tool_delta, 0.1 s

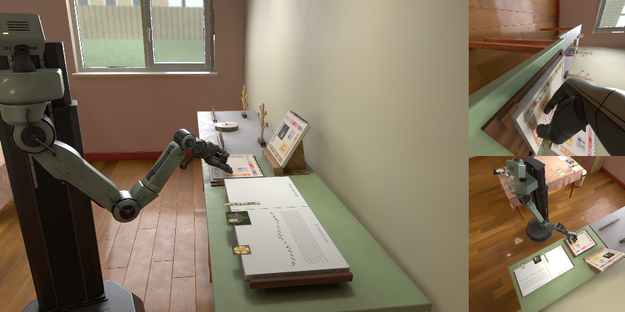R -19 559 1382, 81 58 -5, -4 14 99, 14, tips 20 31 149, 21 78 149, 8 52 89, -13 48 80. Base. Camera 559, 0 34 94, 100 -1 0

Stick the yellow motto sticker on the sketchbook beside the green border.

R502527495500500500502t500500500i499504501m500500500r500500500 B500500500
